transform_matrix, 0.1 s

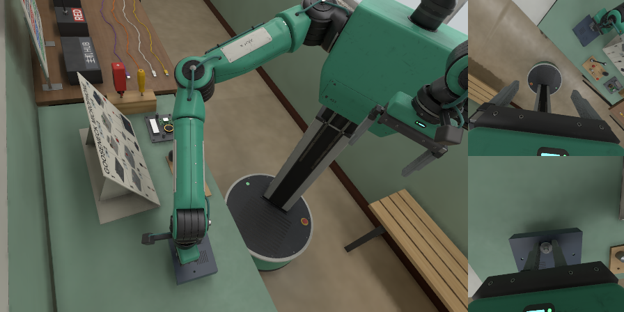R 679 -207 79, 1 0 -100, -57 -82 0, 25. L 422 53 535, 0 0 -100, 0 -100 0, 110. Base. Camera 919 -108 866, -63 -16 -76, -51 83 25
right matrix: 0.819 -0.574 0.008 0.679 -0.574 -0.819 -0.003 -0.207 0.009 -0.002 -1.000 0.079; gripper: 0.025
left matrix: 1.000 0.000 -0.003 0.422 0.000 -1.000 0.001 0.053 -0.003 -0.001 -1.000 0.535; gripper: 0.110
base: 0.000 0.000 0.000

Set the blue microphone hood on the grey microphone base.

right matrix: 0.822 -0.570 0.002 0.675 -0.570 -0.822 -0.004 -0.215 0.004 0.002 -1.000 0.139; gripper: 0.000
left matrix: 1.000 0.000 -0.002 0.421 0.000 -1.000 0.002 0.053 -0.002 -0.002 -1.000 0.536
